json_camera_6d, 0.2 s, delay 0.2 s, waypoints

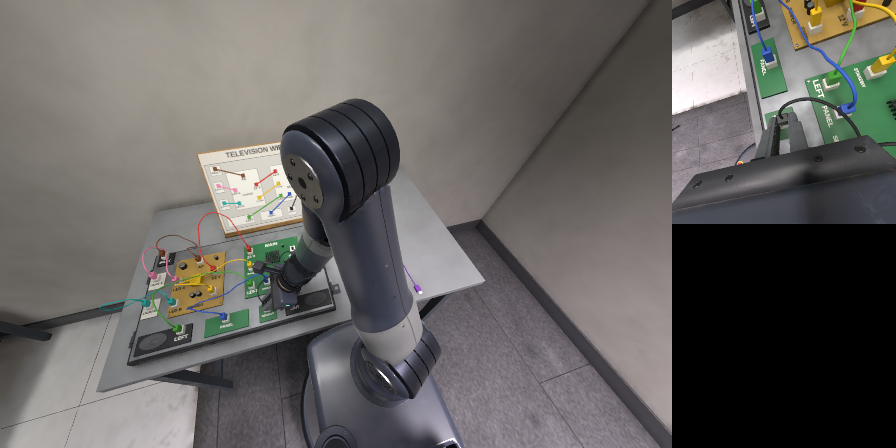R -196 225 638, -59 63 51, -26 -74 62, 15. Base. Head -15 51. Camera 723, 0 -63 -78
{"arm": {"position": [-0.196, 0.225, 0.638], "rotation": [-0.767, -0.231, -0.598, -0.258, -0.743, 0.618], "gripper": 0.015}, "base": [0.000, 0.000, 0.000], "head": [-0.262, 0.889]}

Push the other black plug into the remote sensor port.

{"arm": {"position": [-0.198, 0.236, 0.650], "rotation": [-0.777, -0.223, -0.589, -0.256, -0.742, 0.619], "gripper": 0.000}, "base": [0.000, 0.000, 0.000], "head": [-0.261, 0.888]}
